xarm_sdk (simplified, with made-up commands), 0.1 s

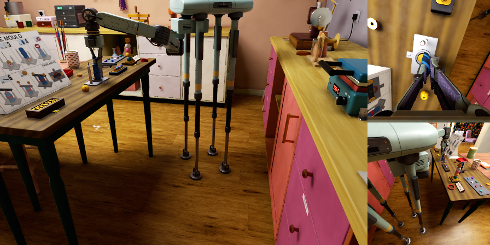R 719 251 968, 0 0 -100, -95 32 0, 6. Base. Camera 648 1724 1285, -24 -87 -43, -96 27 -1
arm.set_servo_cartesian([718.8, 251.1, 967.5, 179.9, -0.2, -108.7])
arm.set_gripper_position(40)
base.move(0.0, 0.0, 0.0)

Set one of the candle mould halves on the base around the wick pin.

arm.set_servo_cartesian([717.9, 251.6, 967.5, 179.9, -0.2, -108.7])
arm.set_gripper_position(113)
base.move(0.0, 0.1, 0.0)
